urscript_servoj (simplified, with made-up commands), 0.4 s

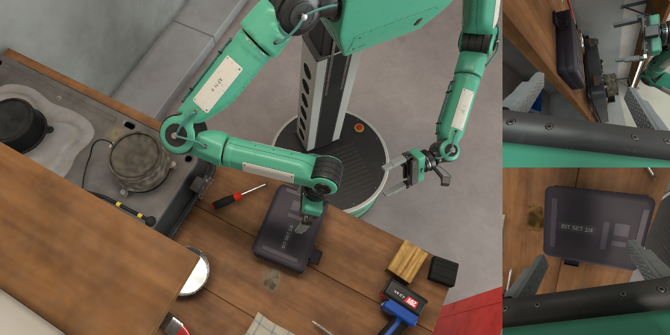R joints 20 58 -44 124 -136 104 -12, 403 -361 195, -1 -27 -96, -88 45 -12, 110. L joints 5 21 -48 85 -56 44 -44, 390 -60 97, 8 -100 -3, -36 -6 93, 110. Torso joints 847. Camera 732 -558 1321, -41 10 -91, 37 93 -7
right: servoj([0.3405, 1.0113, -0.7671, 2.1665, -2.3719, 1.8123, -0.2062])
right: rq_move(0)
left: servoj([0.0794, 0.3707, -0.8295, 1.4837, -0.9779, 0.7742, -0.7755])
left: rq_move(0)
set_torso([0.847])

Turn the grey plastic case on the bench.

right: servoj([0.3963, 0.9410, -0.9796, 2.0240, -2.4390, 1.7999, -0.3339])
left: servoj([0.1354, 0.2688, -0.8398, 1.1513, -0.8502, 0.9383, -0.6895])
